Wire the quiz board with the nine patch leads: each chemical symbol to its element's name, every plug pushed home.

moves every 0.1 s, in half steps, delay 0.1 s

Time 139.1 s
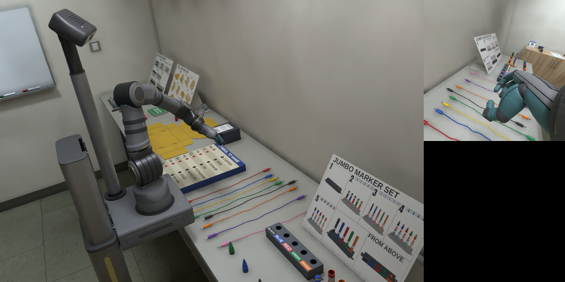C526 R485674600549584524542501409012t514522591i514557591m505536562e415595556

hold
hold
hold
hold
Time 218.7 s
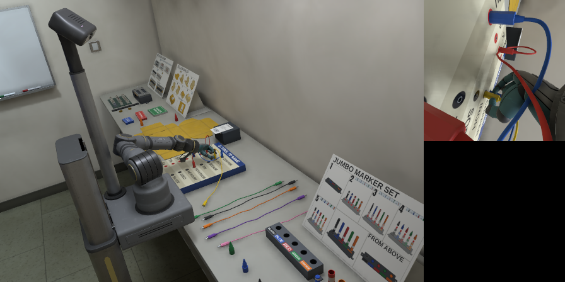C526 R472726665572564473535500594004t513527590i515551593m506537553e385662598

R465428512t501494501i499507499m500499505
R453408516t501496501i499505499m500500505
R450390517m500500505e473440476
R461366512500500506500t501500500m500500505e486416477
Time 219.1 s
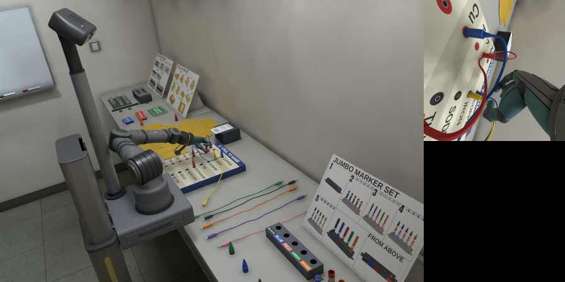C526 R466715668572564474535500594013t513522591i514558592m506537557e382655597

R476352501497502514500
R491356473489502528500m500500503
R500374440480500544500i500499500
R506414405466494558500
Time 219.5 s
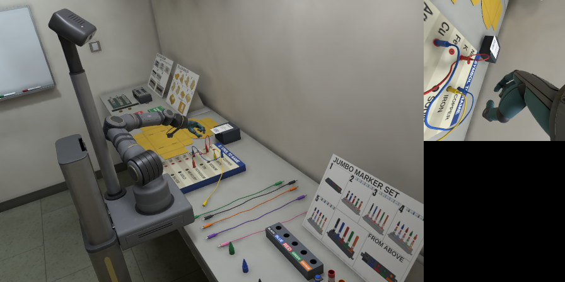C526 R462693667566570471535505593013t514522591i514558592m506537562e381639593

R505450379457484569500
R506478362452470578500
R502492354451456584500e633388431
R499504353454442583500
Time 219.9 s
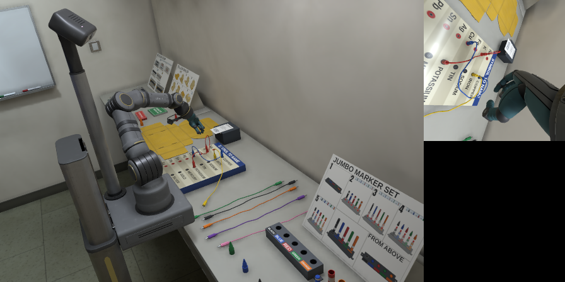C526 R462685648541581459519537591013t514522591i514557592m506537562e396613583

R497518357459430581500
R497538363462422578500
R498558370467420577500
R498578376474420580500
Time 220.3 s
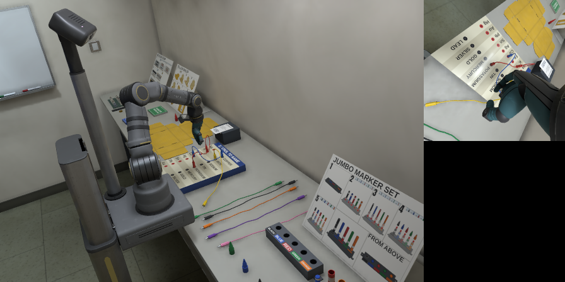C526 R460689625523584451467554577013t514522591i514557592m506537562e414602575

R500594382480424582500e581552561
R501606390490434584500e590572571
R502614404496446585500
R503612422502460576500
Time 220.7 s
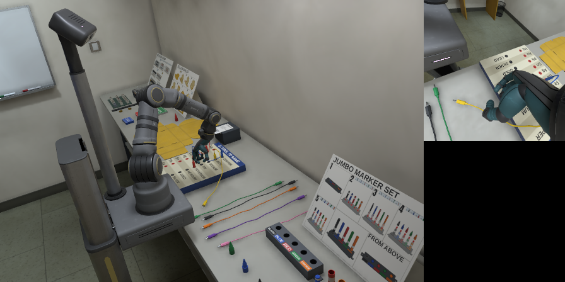C526 R460703607506585447420536548013t514522591i514557592m506537562e426608582

R504608441504470564500
R503596460505480547500
R500586472504486532500
R500570483501492518500e532564522
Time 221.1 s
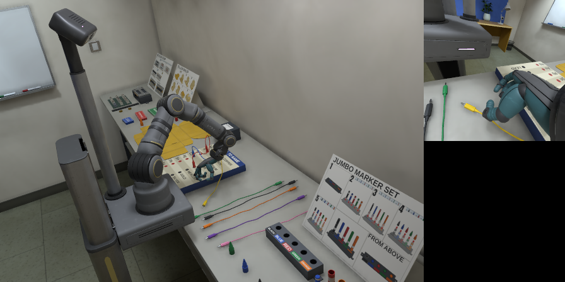C526 R459720598486584448406506534013t514522591i514557592m506537562e442623591

R500556489
R501536496
hold
R501506498
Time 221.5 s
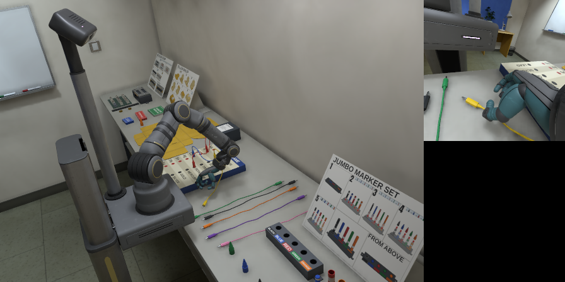C526 R459729597483584448405500532013t514522591i514557592m506537562e446632594

hold
hold
hold
R499506487
R496516473500502500500
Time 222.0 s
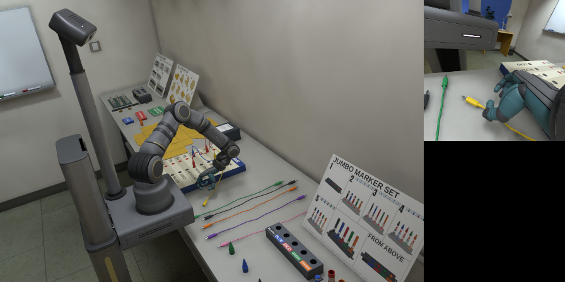C526 R459729597483584448405500532013t514522591i514557592m506537562e446633594

R493530458502504501500
R491538451502504501500
R492544456500504500500
R493544465
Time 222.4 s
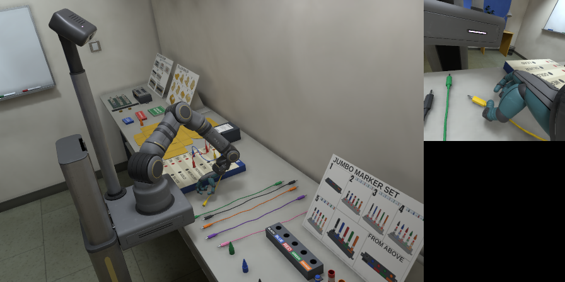C526 R458733592482584449406500533013t514522591i514557592m506537562e448633593

R496538477
R497530486
R499520493
hold
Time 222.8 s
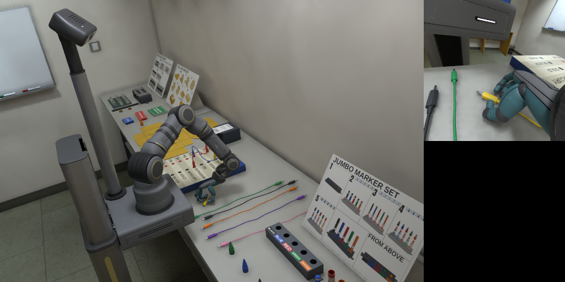C526 R457739587481584449406500534013t514522591i514557592m506537562e450637593

hold
hold
hold
hold
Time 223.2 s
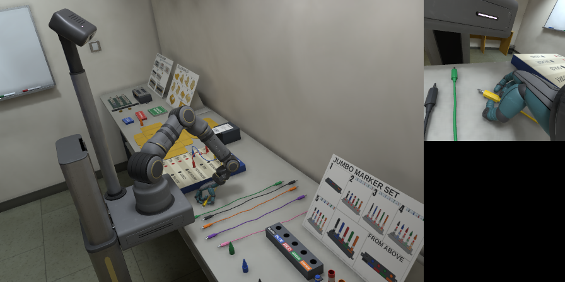C526 R457741587482584449406500534013t514522591i514557592m506537562e450638594

Rt501505500i501495500
hold
Ri500495500
Rt500502500i500495500
Ri501495500
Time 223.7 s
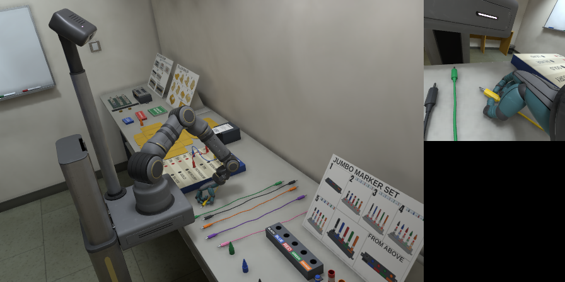C526 R457741587482584449406500534006t515526591i515552592m506537562e450638594

Rt500501500i501495500
Rt500500499i500498499
Rt500504497i500496497m500500498
Rt500507496i501493495m500500497
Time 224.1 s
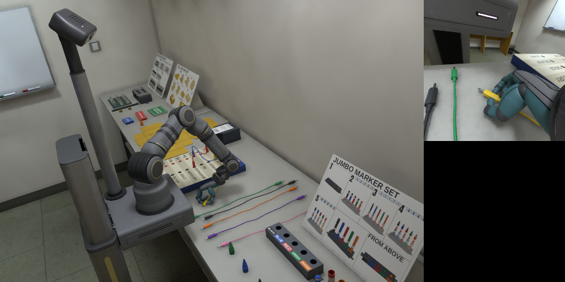C526 R457741587482584449406500534004t515526591i515549592m506537562e450638594

Rt501505497i501496497
Rt501504499i501496499m500500497
hold
Rm500500497
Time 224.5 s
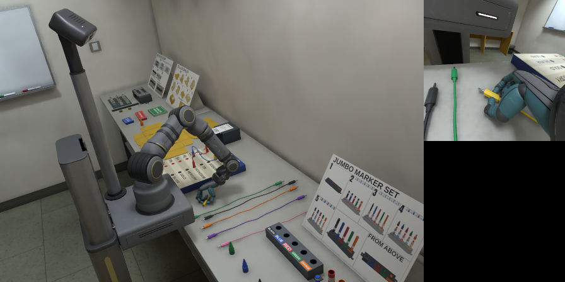C526 R457741587482584449406500534003t515527589i516548591m506537558e450638594

hold
hold
R502484501t501506498i501494497m500500498e491490501
R500466504m500500498e486476499
R501442513503502499500t501507497i501493496m500500498e481458493
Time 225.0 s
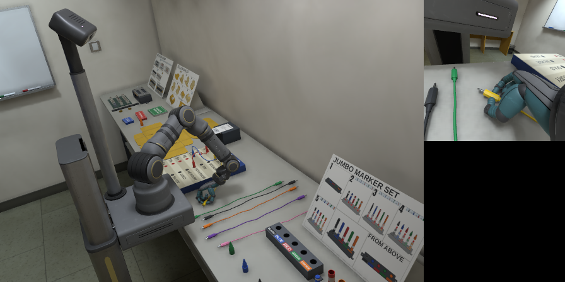C526 R457740587482584449406500534003t515527590i516548592m506537556e450637594

R499422523504504500500t501507498m500501498e475440486
R498400536512508496500e470420473
R498384549520514493500e463404459
R497370566530520489500t501508497i501492496e454392443
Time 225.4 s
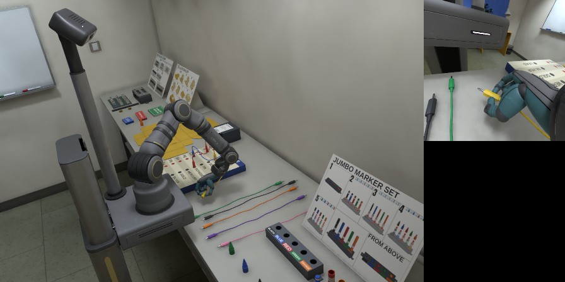C526 R457730591482585451407500536003t515528590i516548592m506538553e446629592

R497362578537526483500t501509496i501490495e447388427
R495360593543530478500t501511495i502489494e441392416
R493364603547534474500t502512494i503488493e440404409
R491374613551538471500t502514493i503487492e438418406
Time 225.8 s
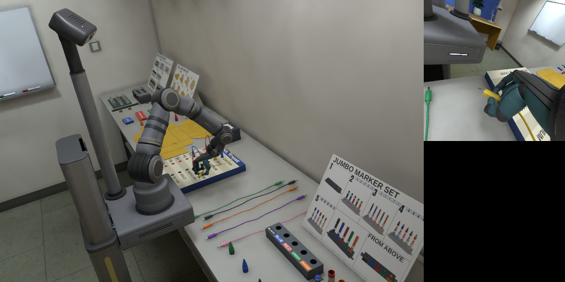C526 R457709603485594470412501547003t515528590i515548592m506538553e438611582

R490384621552540467500t502515492i503486490
R489396629552540463500t502513494i503487492
R488406637551542458500t502514493i503486491
R486422647549542453500
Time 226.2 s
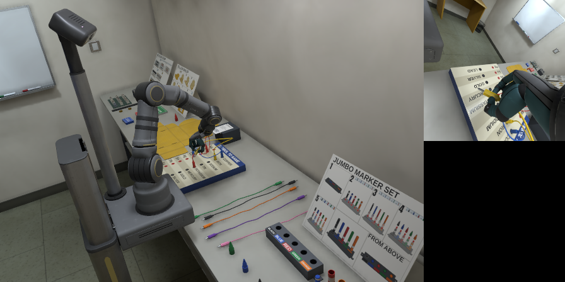C526 R456691623500600498424501565002t515528590i516547592m506538553e429600568

R487438656546542450500
R487458663543542446500
R487476667541542445500
R485490671537540446500
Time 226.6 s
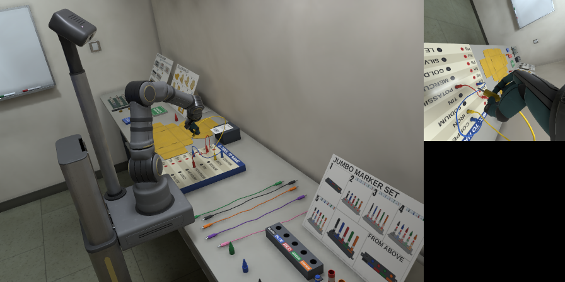C526 R455680648528594519441501580002t515528590i516547592m506538553e423597562

R484506668532538446500
R485540651527536448500
R484580625522532451500
R487616585518528455500
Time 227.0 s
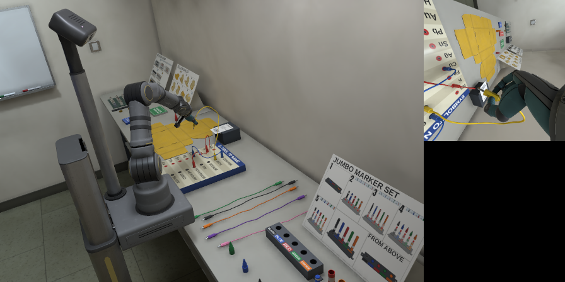C526 R454680674558578525460501591002t515528590i516547592m506538553e417602575

R491638548515524463500
R494640521510516474500
R498634506507508483500
R500618500
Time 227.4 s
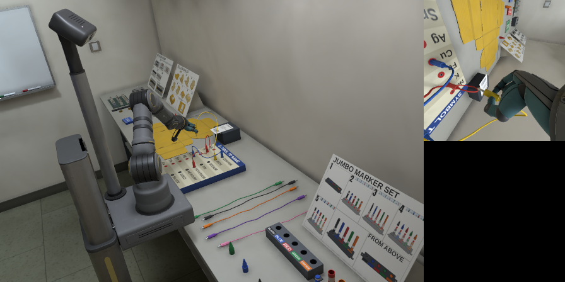C526 R453698685576562520474501596002t515528590i516547592m506538553e416616591

R501600498
R501578498t501510495i502489493
R501560498t501506498i501493496
R501536498
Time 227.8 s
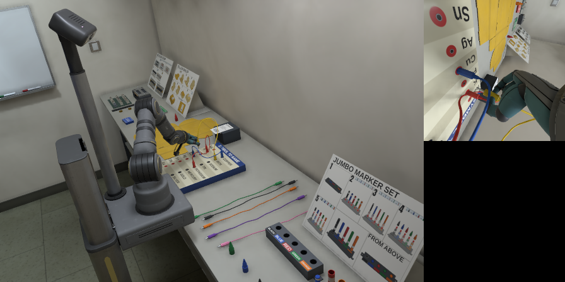C526 R453715685578559520475501597002t515528590i516547592m506538553e417627598

R501520498t500507497
hold
hold
hold
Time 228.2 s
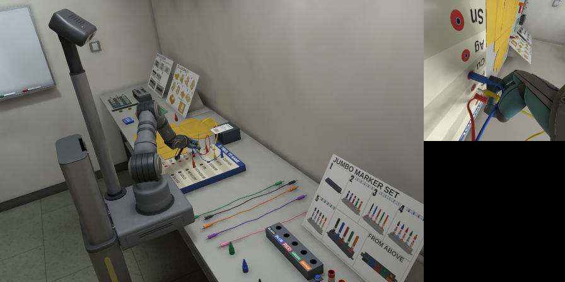C526 R453720685578559520475500597003t515528590i515548592m506538553e417630600

hold
hold
hold
R503504499
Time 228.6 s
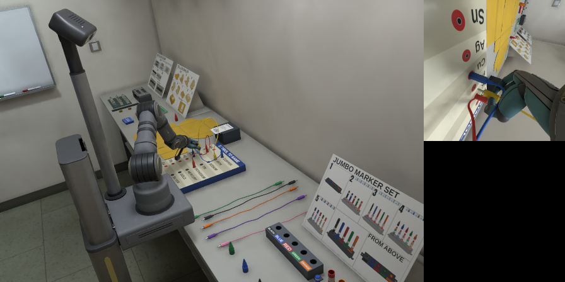C526 R453720685578559520475500597003t515528590i515548592m506538553e417630600

R504510500
R506514502
R507512503
R509510506
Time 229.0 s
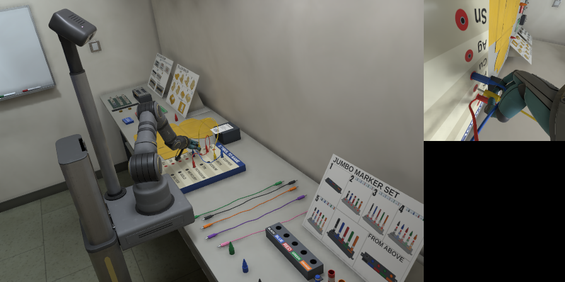C526 R454721685578559520474501597003t515528590i515548592m506538553e418631601

R507510503
R506510502
R502508501
hold
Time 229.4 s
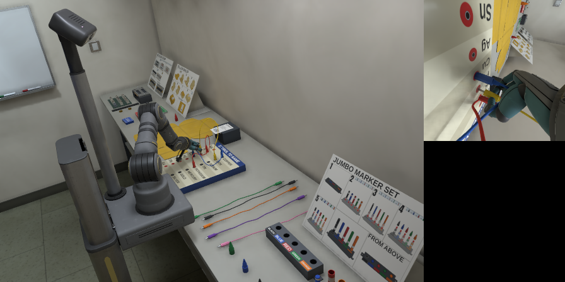C526 R454723686578559520475501597003t515528590i515548592m506538553e418633601

hold
Rt501508497i502492496
Rt501510496i502490495
Rt502511495i502489494
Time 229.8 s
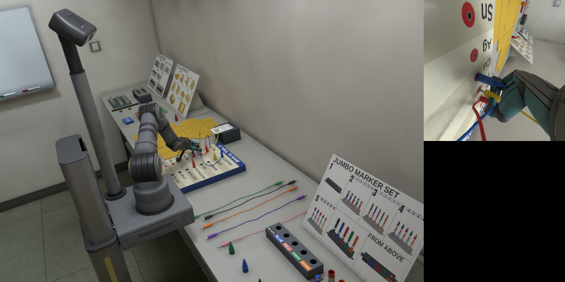C526 R454723686578559520474500597003t514528590i515548592m506538553e418633602

Rt502513494i502487492
Rt502514493i502486491
Rt502515492i502485490
Rt503516491i503484489
